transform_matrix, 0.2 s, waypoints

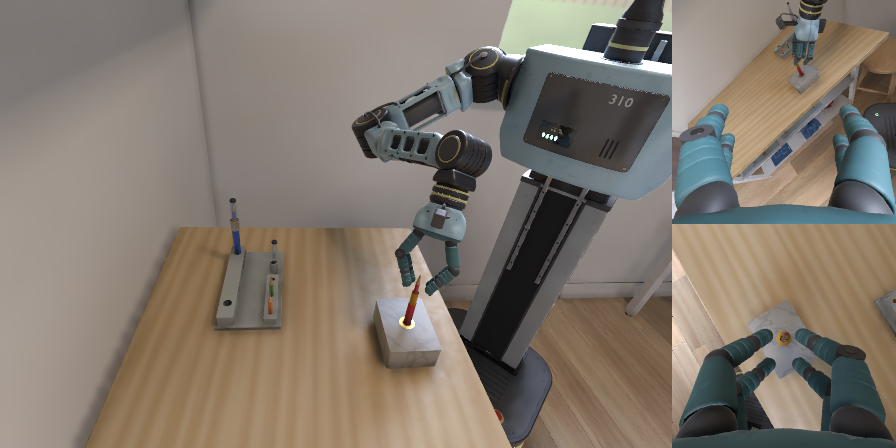R 497 -82 133, 46 13 -88, 31 -95 2, 22, tips 19 -19 131, 19 19 131, -19 17 131, -19 -18 131. L 407 237 319, 42 -70 -57, -88 -19 -43, 112, tips 19 66 131, 19 -66 131, -19 -66 131, -19 66 131. Base. Camera 957 97 551, -64 -52 -56, -67 74 8
right matrix: 0.830 0.308 0.465 0.497 0.280 -0.951 0.131 -0.082 0.483 0.021 -0.876 0.133; gripper: 0.022; thumb: 0.019 -0.019 0.131; index: 0.019 0.019 0.131; middle: -0.019 0.017 0.131; ring: -0.019 -0.018 0.131
left matrix: -0.198 -0.884 0.424 0.407 -0.685 -0.185 -0.705 0.237 0.701 -0.430 -0.569 0.319; gripper: 0.112; thumb: 0.019 0.066 0.131; index: 0.019 -0.066 0.131; middle: -0.019 -0.066 0.131; ring: -0.019 0.066 0.131
base: 0.000 0.000 0.000

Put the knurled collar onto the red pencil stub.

right matrix: 0.830 0.308 0.465 0.491 0.280 -0.951 0.131 -0.085 0.483 0.021 -0.876 0.140; thumb: 0.019 -0.019 0.130; middle: -0.019 0.018 0.131
left matrix: -0.199 -0.883 0.425 0.407 -0.686 -0.185 -0.704 0.238 0.700 -0.431 -0.569 0.320
